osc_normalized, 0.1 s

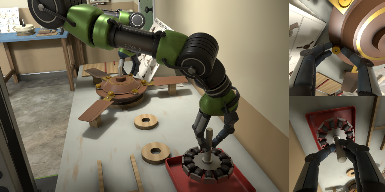R 576 -529 130, -11 0 -99, -99 4 11, 2, tips 0 -10 144, 12 11 146, -12 8 147. L 485 108 86, 5 3 -100, -87 -49 -6, 23, tips 0 20 145, 12 -20 147, -12 -20 147. Base. Camera 312 -995 526, 19 87 -45, 97 -23 -4

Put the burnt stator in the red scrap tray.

[0.000, 0.000, 0.000, 0.000, 0.000, 0.000, 1.00, 0.000, 0.000, 0.000, 0.000, 0.000, 0.000, 0.000, 0.000, 0.000, 0.000, 0.002, 0.014, -0.005, 0.009, 0.333, 0.59, 0.000, 0.000, 0.000, 0.000, 0.000, 0.000, 0.000, 0.000, 0.000, 0.000, 0.000, 0.000]
